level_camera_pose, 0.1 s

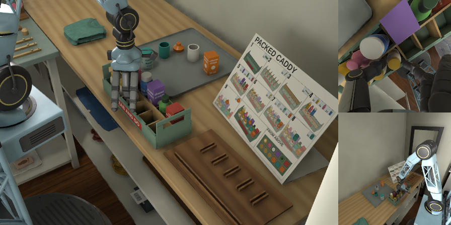R -136 883 1115, 3 100 -3, -11 -3 -99, 43, tips 0 -35 175, 30 121 160, 0 32 178, -30 121 161. Base. Camera 1778, 0 67 75, 100 0 0
R466721529503600497489497401043t500500500i500500500m500500500r500500500 B500500500

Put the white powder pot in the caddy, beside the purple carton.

R466720529i500504496r500505496
